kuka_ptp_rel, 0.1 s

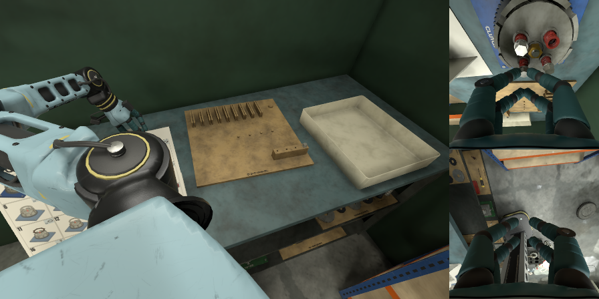R joints 95 64 -84 113 -84 99 -23, 434 -259 274, 0 0 -100, -30 -95 0, 15, tips 19 -16 131, 19 15 131, -19 16 131, -19 -16 131. L joints 88 136 -108 83 -63 65 8, 120 674 124, 36 -10 -93, 33 94 3, 6, tips 19 11 130, 19 -12 130, -19 -5 128, -19 5 128. Torso joints 738. Base. Head 58 49. Camera 93 68 636, 34 56 -75, 85 -52 0

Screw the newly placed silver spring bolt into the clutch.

R: PTP_REL {A1 0.38, A2 -0.10, A3 0.20, A4 -0.15, A5 0.35, A6 0.43, A7 0.01}
L: PTP_REL {A1 -0.21, A2 -3.33, A3 0.06, A4 -3.64, A5 -0.55, A6 5.04, A7 -11.83}
L: GRIP(0.0)
SET_torso({t1 -3.5})
